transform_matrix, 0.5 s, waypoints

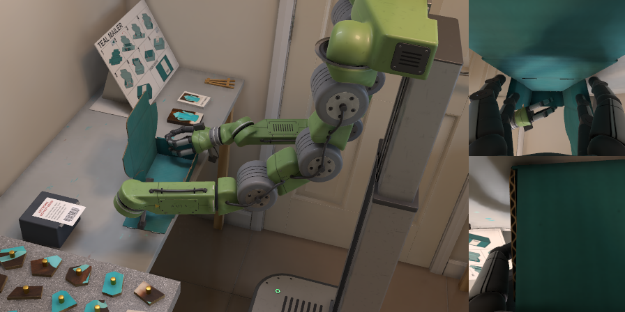R 560 -86 56, 92 6 -38, -6 100 1, 5, tips 18 -19 147, 18 1 143, -18 -3 137, -18 -15 146. L 521 121 29, 5 -79 -61, 100 6 0, 126, tips 18 75 146, 18 -74 146, -18 -57 152, -18 62 153. Base. Camera 62 1290 1135, 16 -78 -61, -96 -26 7
right matrix: -0.382 -0.058 0.923 0.560 -0.011 0.998 0.058 -0.086 -0.924 0.012 -0.382 0.056; gripper: 0.005; thumb: 0.018 -0.019 0.147; index: 0.018 0.001 0.143; middle: -0.018 -0.003 0.137; ring: -0.018 -0.015 0.146
left matrix: -0.032 0.998 0.048 0.521 0.610 0.058 -0.791 0.121 -0.792 0.004 -0.610 0.029; gripper: 0.126; thumb: 0.018 0.075 0.146; index: 0.018 -0.074 0.146; middle: -0.018 -0.057 0.152; ring: -0.018 0.062 0.153
base: 0.000 0.000 0.000

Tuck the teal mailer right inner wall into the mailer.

right matrix: -0.436 -0.055 0.898 0.555 -0.010 0.998 0.057 -0.089 -0.900 0.016 -0.435 0.024; gripper: 0.000; thumb: 0.018 -0.007 0.142; index: 0.018 -0.007 0.139; middle: -0.018 -0.003 0.140; ring: -0.018 0.000 0.140
left matrix: -0.039 0.998 0.042 0.517 0.664 0.057 -0.745 0.147 -0.746 -0.002 -0.665 0.029; thumb: 0.019 0.076 0.146; index: 0.018 -0.075 0.145; middle: -0.018 -0.112 0.119; ring: -0.018 0.106 0.124
